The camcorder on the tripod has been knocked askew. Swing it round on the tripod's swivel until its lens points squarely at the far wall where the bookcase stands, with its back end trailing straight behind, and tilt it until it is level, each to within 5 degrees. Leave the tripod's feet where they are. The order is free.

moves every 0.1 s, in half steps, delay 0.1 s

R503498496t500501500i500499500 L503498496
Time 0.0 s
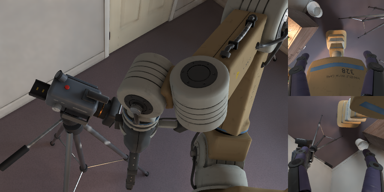C558 R510632299500600500495500400126t500426646i500574647e555570333 L488621232500600500505500600126t500575646i500426647e512576182

R501502511499500503500t500512500i500488500
R498510532496502504500e520514523
R495520558493502508500t500511499i500489499e540524536
R492530580491502513500t500507499i500496499e548534548
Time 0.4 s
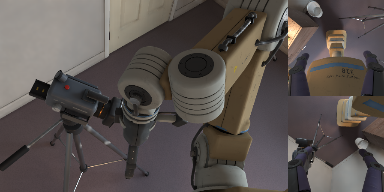C558 R509633304498600497494497400109t500437646i500563647e557571336 L488621232500600500505500600126t500575646i500426647e512576182

R491534591489504514500t500506500i500496500e551540549
R491534594489504514500t500499501i500495501e549538541
R491536594491504513500t500507502i500478501e545536532
R490536592492504515500t500501500i500498500e537536529
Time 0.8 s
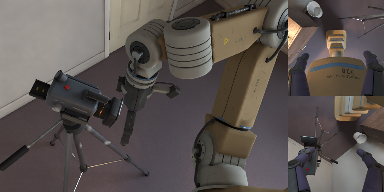C558 R506641323488599488492487401099t500441647i500557647e568579346 L488621233500600500505500600126t500575646i500426647e512576182

R489538590492504515500t500505500i500493500e530536525
R488540593492504515500t500498499i500509499e523540529
R487544591492504515500e513542531
R484546590490504516500e511536526
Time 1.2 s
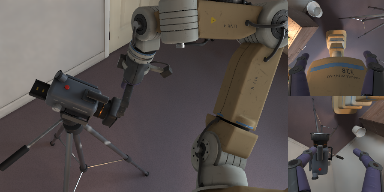C558 R503650342478596480492478403090t500445647i500551647e574588352 L488621232500600500505500600126t500575646i500426647e512576182

R483548580492504515500e505536524
R485548565494504514500e500542527
R487544542495504512500e500542527
R487538520495504509500e499534521
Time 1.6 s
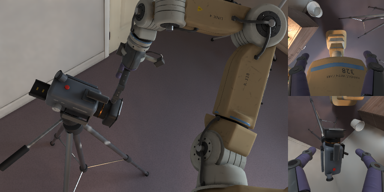C558 R499660358468591473493469405096t500443646i500556647e576596358 L488621232500600500505500600126t500575646i500426647e512576182

R491522504498502505500
hold
hold
hold
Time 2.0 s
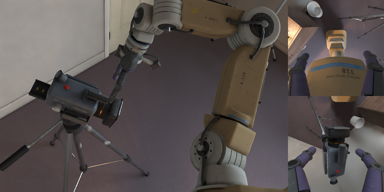C558 R497665359465589472493467406096t500443646i500556647e576601360 L488621232500600500505500600126t500575646i500426647e512576181

R504498498
hold
R500502496
R492522488
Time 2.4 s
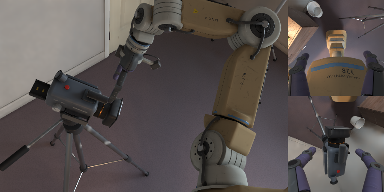C558 R497665360465589472492468406096t500443646i500556647e576601360 L488621232500600500505500600126t500575646i500426647e512576182

R484542481499502498500t500503500
R478556478t500509500i500489501
R476560478t500506500i500495500
R481554480502500499500t500503500i500496500
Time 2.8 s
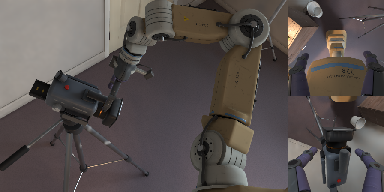C558 R493675356466590472491467406086t500449646i500551647e573605363 L488621232500600500505500600126t500575646i500426647e512576182

R487540482i500497500
R494526487i500497500
R497514490t500502500
R499504494t500503500i500494500
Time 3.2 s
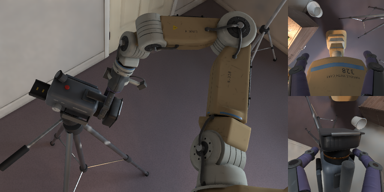C558 R490684354467590472491468406081t500450646i500548647e569611366 L488621232500600500505500600126t500575646i500426647e512576182

R500500496t500512499i500483498
R501500497t500510500i500490500
R501500497t500509500i500490500
Rt500502500i500497500
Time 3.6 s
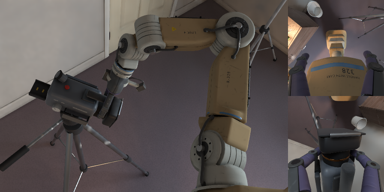C558 R490684353466590472491468406062t500460646i500539647e568612367 L488621232500600500505500600126t500575646i500426647e512576182

Rt500510498i500481496
Rt500521495i500466490
Rt500528492i500457484
hold
R501496493500506500500t500529492i500455483
R500496487499512498500
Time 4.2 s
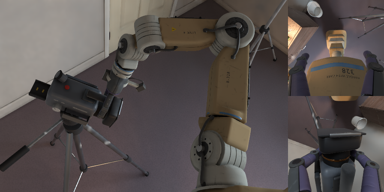C558 R489685353466590472491468406057t500463645i500537646e568612367 L488621232500600500505500600126t500575646i500426647e512576182

R497494479499518498500
R493492472498524496500
R489490470497530495500
R485486470497534495500
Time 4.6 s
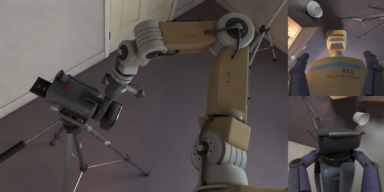C558 R488684349465591477477468408057t500462646i500536646e568612367 L488621232500600500505500600126t500575646i500426647e512576182

R481482471495534494500
R480482474494534492500
R478482478493534490500e457502503
R475478481490532489500e457476494
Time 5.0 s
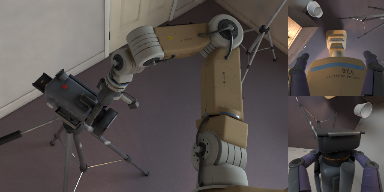C558 R485683344466592482455467417057t500462646i500536646e562616368 L488621232500600500505500600126t500575646i500426647e512576182

R473476486487532487500e461458488
R473474491487530487500
R475476495487524487500
R478478500486518489500
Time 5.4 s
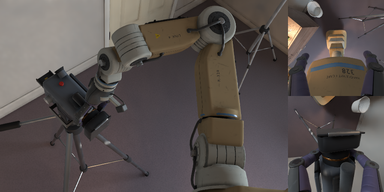C558 R480679341472594481436467431057t500462646i500536646e554608366 L488621232500600500505500600126t500575646i500426647e512576182

R486482503488512493500
R490486503492508497500
R495490503497504499500
hold
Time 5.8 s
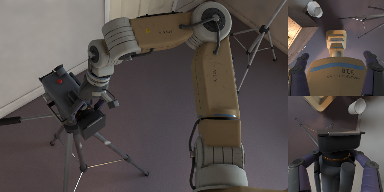C558 R477677341476594476429466438057t500462646i500536646e549604364 L488621232500600500505500600126t500575646i500426647e512576182

hold
hold
R500496500t500521495i500468491
R502496499t500506499i500490499
R502494499t500499500i500501500
